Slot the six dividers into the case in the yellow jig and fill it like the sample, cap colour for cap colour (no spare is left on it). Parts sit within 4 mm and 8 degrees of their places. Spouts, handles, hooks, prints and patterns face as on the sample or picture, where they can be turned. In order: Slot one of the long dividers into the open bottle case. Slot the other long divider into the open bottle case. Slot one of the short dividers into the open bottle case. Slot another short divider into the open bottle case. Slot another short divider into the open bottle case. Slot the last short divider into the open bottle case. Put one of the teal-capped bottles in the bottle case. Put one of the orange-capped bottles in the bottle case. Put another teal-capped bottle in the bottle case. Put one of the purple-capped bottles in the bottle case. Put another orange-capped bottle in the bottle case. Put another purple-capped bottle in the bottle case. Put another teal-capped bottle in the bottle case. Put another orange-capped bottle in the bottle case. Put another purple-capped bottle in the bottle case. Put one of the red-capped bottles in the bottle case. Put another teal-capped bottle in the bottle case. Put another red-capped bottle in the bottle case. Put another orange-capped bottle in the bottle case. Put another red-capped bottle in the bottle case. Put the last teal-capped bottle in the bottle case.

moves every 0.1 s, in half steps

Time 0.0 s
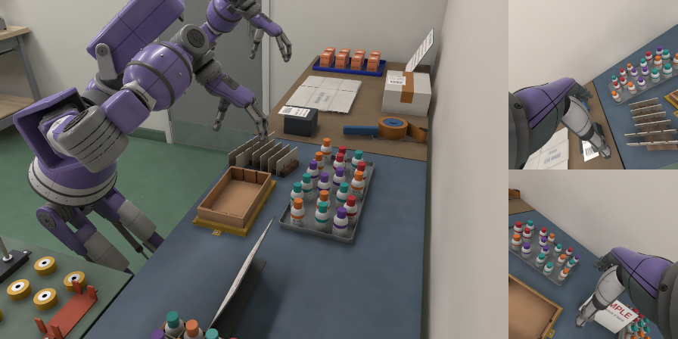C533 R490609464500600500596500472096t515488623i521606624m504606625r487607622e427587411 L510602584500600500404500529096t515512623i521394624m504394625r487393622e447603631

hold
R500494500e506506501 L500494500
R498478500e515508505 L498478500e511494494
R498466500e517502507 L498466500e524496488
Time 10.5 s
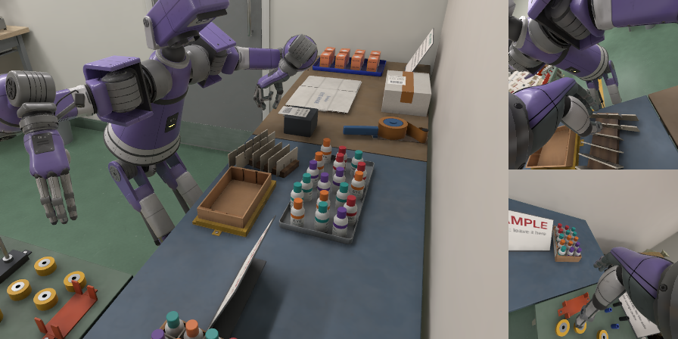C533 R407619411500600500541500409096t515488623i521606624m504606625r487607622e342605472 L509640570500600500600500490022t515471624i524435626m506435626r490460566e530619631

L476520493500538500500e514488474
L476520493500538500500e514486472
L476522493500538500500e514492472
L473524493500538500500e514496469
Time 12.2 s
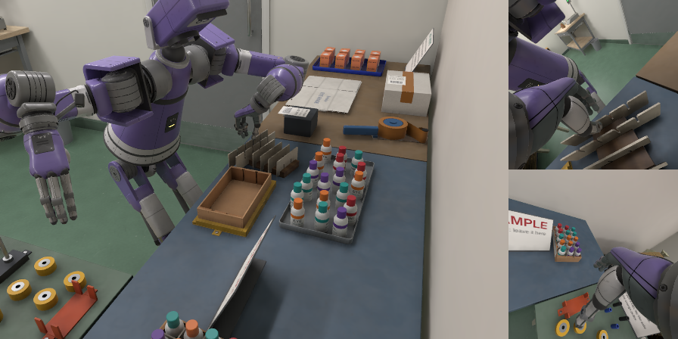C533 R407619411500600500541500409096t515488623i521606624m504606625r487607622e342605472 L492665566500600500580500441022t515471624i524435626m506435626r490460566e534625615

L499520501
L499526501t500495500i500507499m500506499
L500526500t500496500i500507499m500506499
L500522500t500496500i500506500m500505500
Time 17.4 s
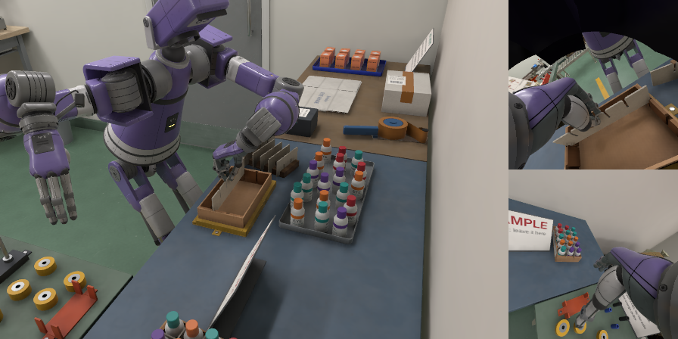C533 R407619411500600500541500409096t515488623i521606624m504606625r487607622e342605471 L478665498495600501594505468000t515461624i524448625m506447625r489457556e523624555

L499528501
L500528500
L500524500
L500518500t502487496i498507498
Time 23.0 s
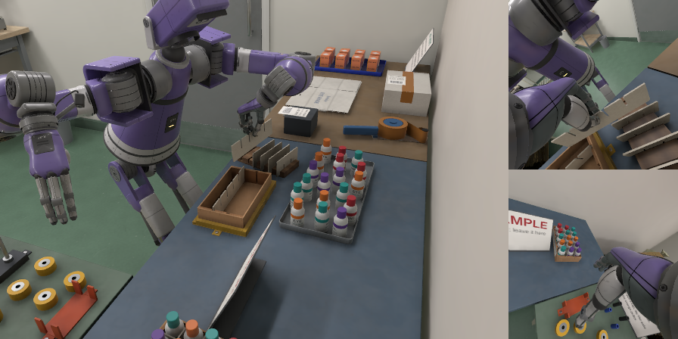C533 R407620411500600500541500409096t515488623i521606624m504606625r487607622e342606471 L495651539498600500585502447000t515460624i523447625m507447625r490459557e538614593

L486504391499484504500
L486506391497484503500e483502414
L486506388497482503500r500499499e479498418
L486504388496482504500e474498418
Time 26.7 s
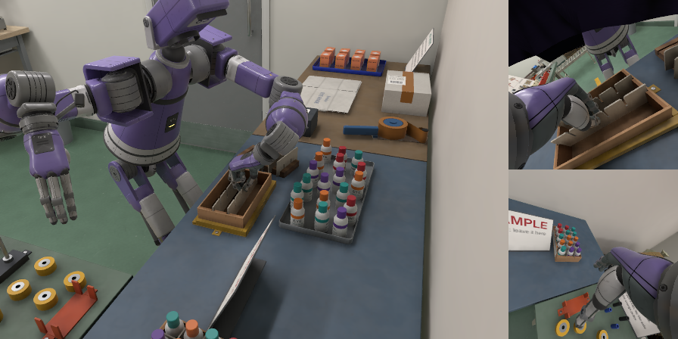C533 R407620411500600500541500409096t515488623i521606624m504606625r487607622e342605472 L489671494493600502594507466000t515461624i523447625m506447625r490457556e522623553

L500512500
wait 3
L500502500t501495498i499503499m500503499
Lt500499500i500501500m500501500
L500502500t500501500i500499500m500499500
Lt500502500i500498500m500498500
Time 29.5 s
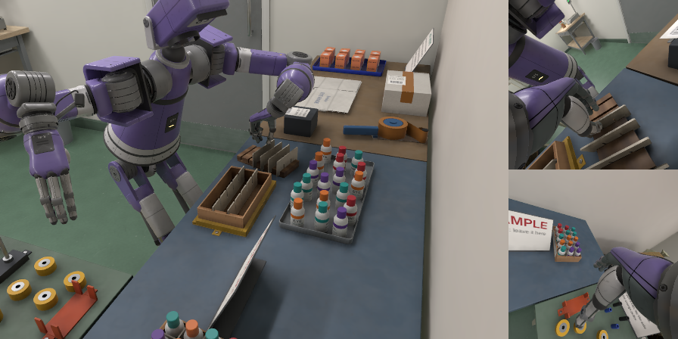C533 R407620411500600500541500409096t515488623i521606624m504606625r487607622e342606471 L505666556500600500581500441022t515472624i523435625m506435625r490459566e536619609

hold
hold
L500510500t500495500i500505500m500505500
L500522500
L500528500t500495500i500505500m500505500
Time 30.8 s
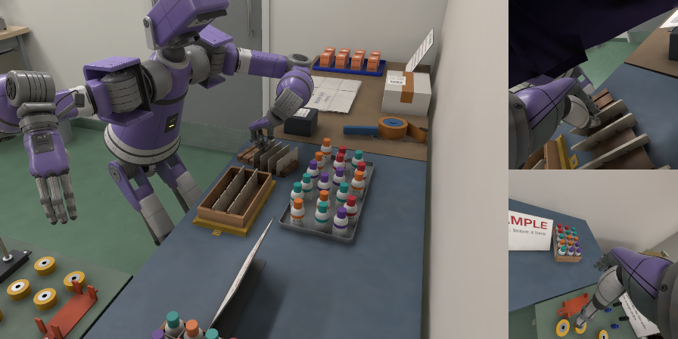C533 R407619411500600500541500409096t515488623i521606624m504606625r487607622e342606471 L505672556500600500581500441000t515462625i524447626m507447626r490459566e536622609

L500496500t501487494i498505497m499505496r500500497
L500484500i498506497
L499468499t501487496i498507498m500507497r500500497
L497444489i499507498r500500497
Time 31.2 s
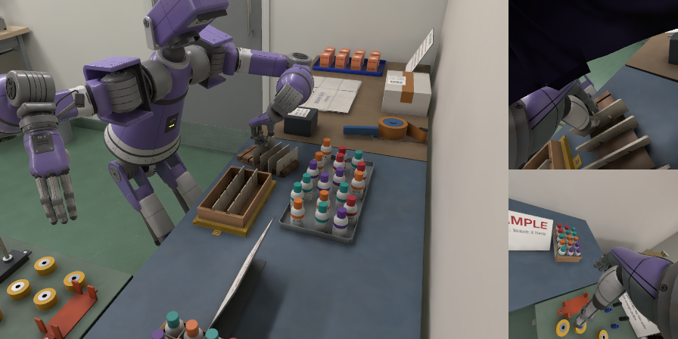C533 R407619411500600500541500409096t515488623i521606624m504606625r487607622e342606471 L504668556500600500581500441000t515461624i523447626m506447625r490459563e536620609

L491426475
L484432454500490500500r500500497
L478456437500480500500e506478448
L478476439500470503500t502487495r500499497
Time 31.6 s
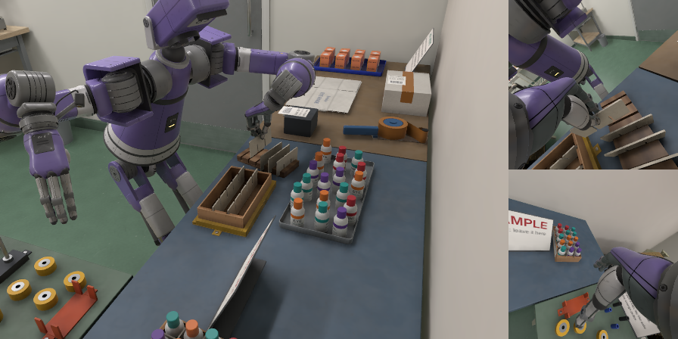C533 R407619411500600500541500409096t515488623i521606624m504606625r487607622e342606471 L501655546500600500586500449000t515461624i524448626m507447626r490459559e538615601

L482488449500464503500
L485496458500462503500
L485498458499462501500r500499498
L484498456499462501500
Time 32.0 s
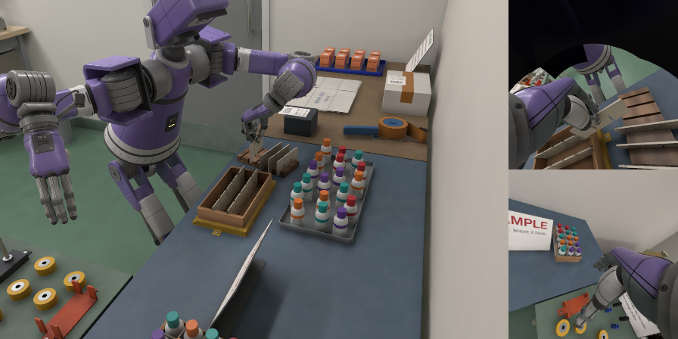C533 R407619411500600500541500409096t515488623i521606624m504606625r487607622e342605472 L498654536499600500597501475000t515461624i524448626m507447626r490458557e538615596

L485498455499462501500
L485498455499462501500e501496496
L485498458496462501500
L485498458496462501500
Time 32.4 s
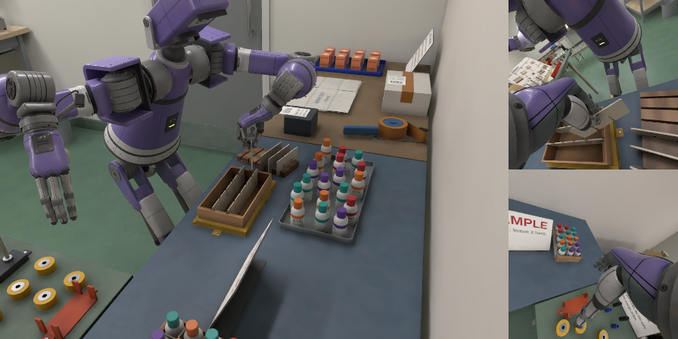C533 R407620411500600500541500409096t515488623i521606624m504606625r487607622e342605472 L494654527498600498600502503000t515461624i524448626m507447626r490458556e538615594

L484498456499462501500
L484498456499462501500
L484498456497462500500
L485498458497462500500e501492496
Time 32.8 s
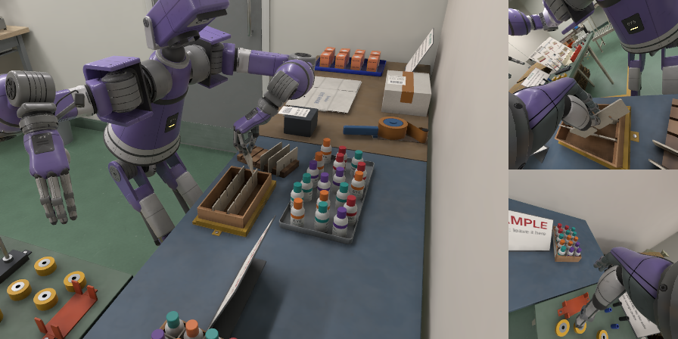C533 R407619411500600500541500409096t515488623i521606624m504606625r487607622e342605471 L491654517498600497595503530000t515461624i524448626m507447626r490458556e538615592

L485498458496462501500e500490492
L484498456496460501500e500490489
L484498456499462501500
L484498456499462501500
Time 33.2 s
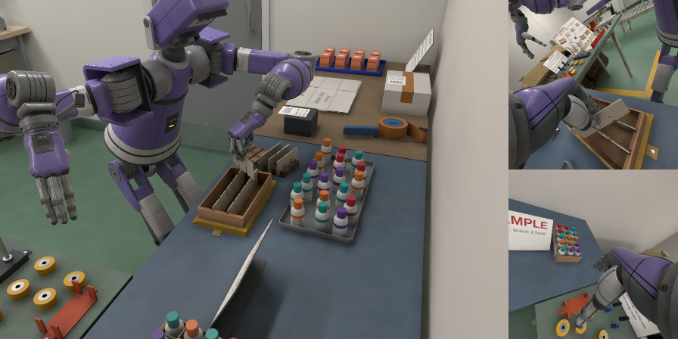C533 R407620411500600500541500409096t515488623i521606624m504606625r487607622e342606471 L488653508498600496583504555000t515461624i524448626m507447626r490458556e538613590

L485496458497462500500
L484496459497462500500
L484496456497462500500
L484498456497462500500
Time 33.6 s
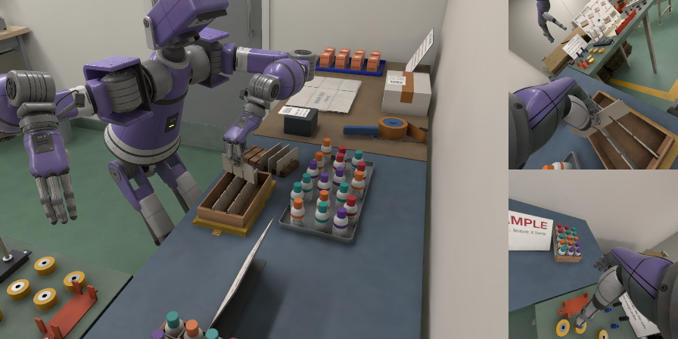C533 R407619411500600500541500409096t515488623i521606624m504606625r487607622e342606471 L484652499500600494565505576000t515461624i524448626m507447626r490458556e537610584

L484498456497460500500
L484498456497462500500
L482500452497464500500e490486456
L478504439497470500500
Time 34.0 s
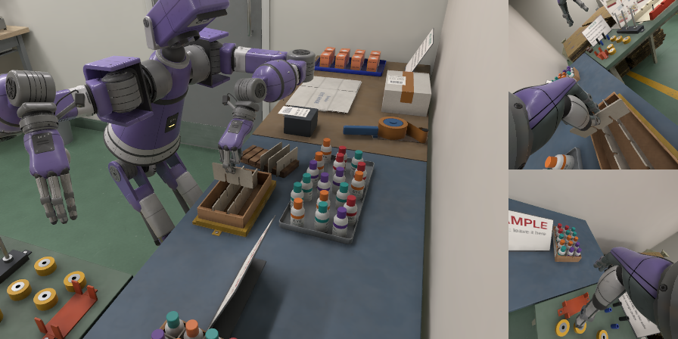C533 R407619411500600500541500409096t515488623i521606624m504606625r487607622e342606471 L481652489502600492542506591000t515461624i524448626m507447626r490458556e535608576

L475508434497478500500
L481520451500488500500
L491524475
L499518493
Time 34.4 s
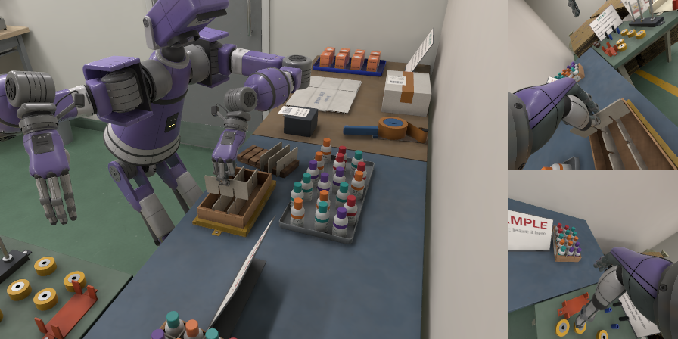C533 R407620411500600500541500409096t515488623i521606624m504606625r487607622e342605472 L478656480503600493535506593000t515461624i524448626m507447626r490458556e532609565

hold
hold
hold
L499502501499498499500
L497504503
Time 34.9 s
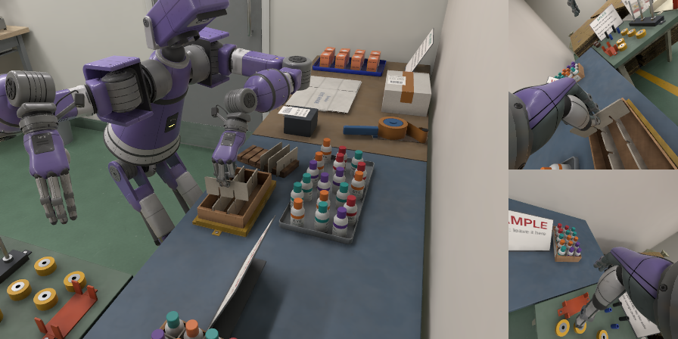C533 R407620411500600500541500409096t515488623i521606624m504606625r487607622e342605472 L478657480503600492535506594000t515461624i524448626m507447626r490458556e532610565

L497508503499498499500
L500512500
L501512499
L501512499
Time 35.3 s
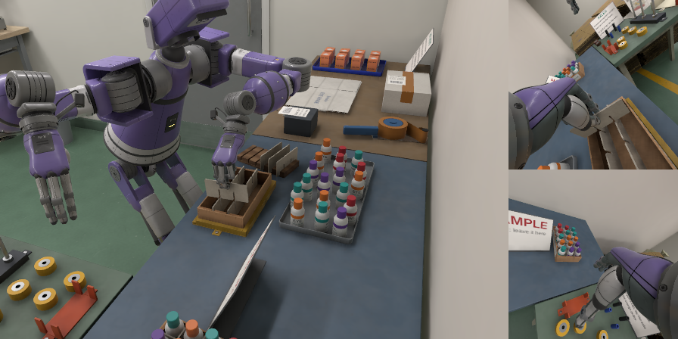C533 R407619411500600500541500409096t515488623i521606624m504606625r487607622e342605472 L478659480504600491534507594000t515461624i524448626m507447626r490458556e531612565

L500512500
L500512500
L499508501
L496506501
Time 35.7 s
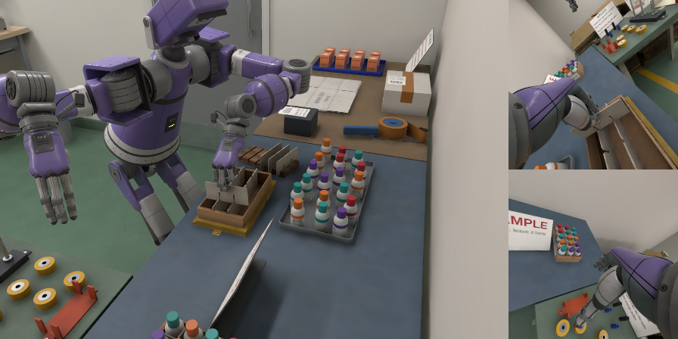C533 R407619411500600500541500409096t515488623i521606624m504606625r487607622e342605472 L477661480504600491534507594000t515461624i524448626m507447626r490458556e531613566

L496504501
L499506501500500503500
L503506500503500506500
L506506497503500508500
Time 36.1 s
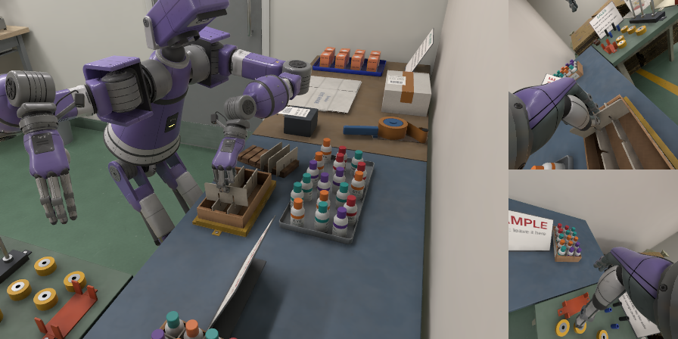C533 R407619411500600500541500409096t515488623i521606624m504606625r487607622e342605472 L477662480502600492534507594000t515461624i524448626m507447626r490458556e531614566

L506504497
L504504499
hold
hold
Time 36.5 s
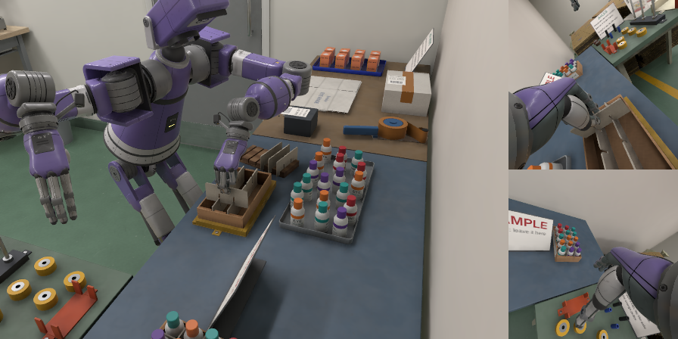C533 R406619411500600500541500409096t515488623i521606624m504606625r487607622e342605472 L478663480499600493534507594000t515461624i524448626m507447626r490458556e532615566

hold
L500508500
L500516500t503483494i497509497m499509495r500499500
L500524500501500499500t503482493i497509496m499510494e499506499
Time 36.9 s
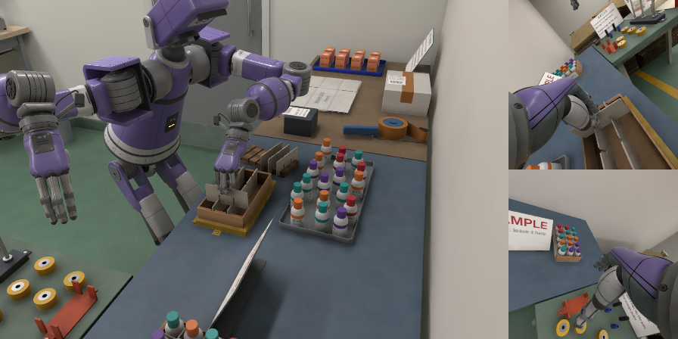C533 R406619411500600500541500409096t515488623i521606624m504606625r487607622e342605472 L478663480499600493534507594000t515461624i524448626m507447626r490458556e531616566

L500526500e499506499
L500528500
L500528500
L503528500
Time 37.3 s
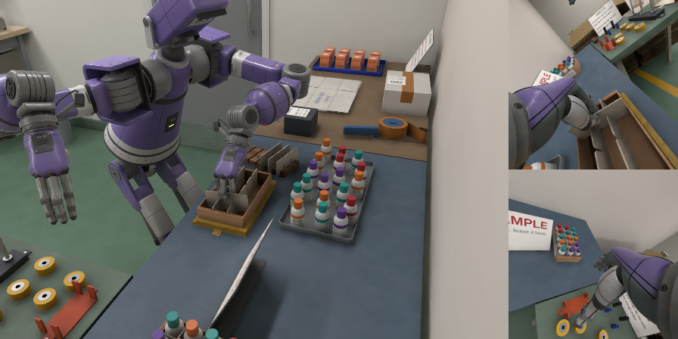C533 R406619411500600500541500409096t515488623i521606624m504606625r487607622e342605472 L477668480500600493534507594000t516460624i523448625m508448624r490457556e531617566

L503528500
L503520500
L500512500
L500508500
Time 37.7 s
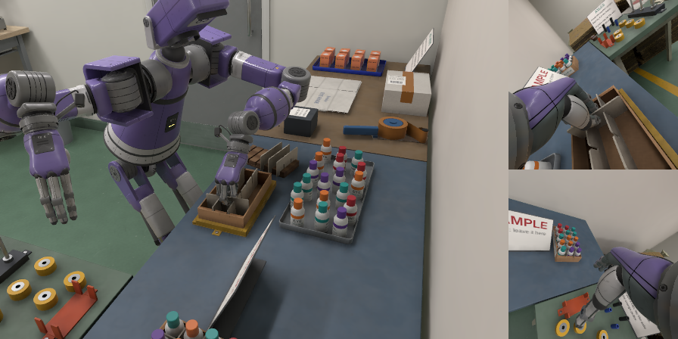C533 R407619411500600500541500409096t515488623i521606624m504606625r487607622e342605472 L478673480500600493534506594000t517461624i523448625m508448625r490457556e531620566

Lt500482493m497509496
hold
hold
hold
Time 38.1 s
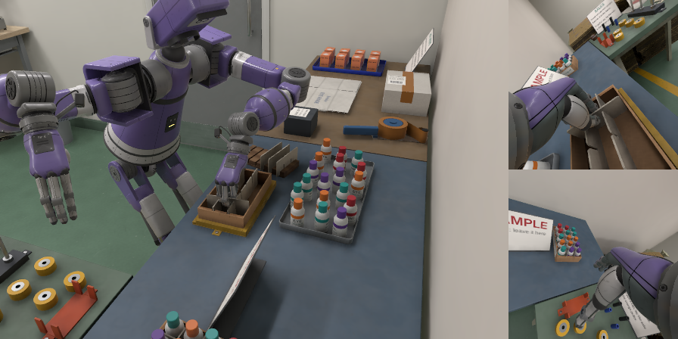C533 R407619411500600500541500409096t515488623i521606624m504606625r487607622e342605472 L478673480500600493534506594000t516460624i523448625m505448625r490457556e531620566

L500502500t501477490i498511495m500511494
L500506500t501476489i498512495
L500510500
L500508500
